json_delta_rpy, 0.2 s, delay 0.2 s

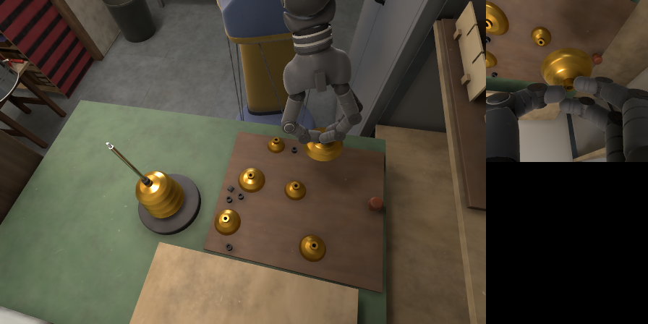R 757 23 1164, 43 15 -89, -2 99 16, 0, tips 0 -13 159, 15 18 161, -15 0 156. Base. Camera 1039 -103 1624, -47 -7 -88, 5 99 -10

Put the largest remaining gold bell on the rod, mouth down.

{"arm": {"position": {"x": 3.9, "y": -43.1, "z": 19.9}, "rotation": {"roll": 0.0, "pitch": -0.1, "yaw": -0.6}}}
